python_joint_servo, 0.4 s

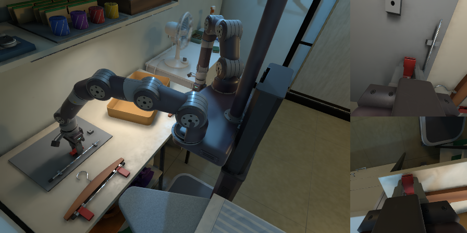R joints 44 29 58 91 15 1 121, 266 -384 833, 1 -1 -100, 1 100 -1, 27. L joints 20 76 0 65 0 39 -112, 544 368 844, 0 0 -100, -100 2 0, 27. Torso joints 791. Base. Camera -137 708 1678, 33 -66 -67, -85 -51 8
right.servo_j([0.766, 0.509, 1.010, 1.597, 0.264, 0.011, 2.117])
right.gripper.move(0.027)
left.servo_j([0.356, 1.333, -0.005, 1.132, -0.001, 0.681, -1.948])
left.gripper.move(0.027)
torso.move(0.791)
base.move(0.000, 0.000, 0.000)

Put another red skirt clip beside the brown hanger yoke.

right.servo_j([0.767, 0.510, 1.009, 1.598, 0.264, 0.010, 2.117])
right.gripper.move(0.000)
left.servo_j([0.313, 1.117, 0.063, 1.376, 0.002, 0.584, -1.937])
left.gripper.move(0.000)
